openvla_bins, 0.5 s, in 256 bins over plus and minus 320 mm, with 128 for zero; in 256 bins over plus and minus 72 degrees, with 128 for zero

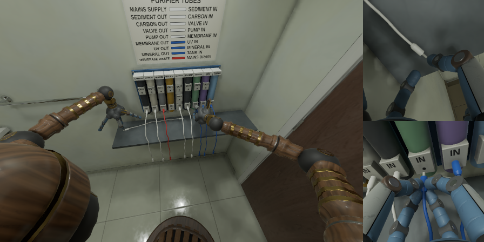R 121 -79 934, -26 -34 90, 55 72 43, 8, tips 0 -14 179, 16 1 179, 0 14 179, -13 1 179. L -462 30 938, 0 72 69, 46 62 -64, 25, tips 0 22 179, 146 0 158, -1 -22 179, -146 0 158. Base. Head 15 44. Camera 1586, 0 -72 -70

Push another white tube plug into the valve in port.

127 123 132 128 128 128 0 128 128 128 128 128 128 128 128 128 128 128 128 131 140 142 128 127 126 32 128 128 128 128 128 128 128 128 128 128 128 128 128 128 128 128 128
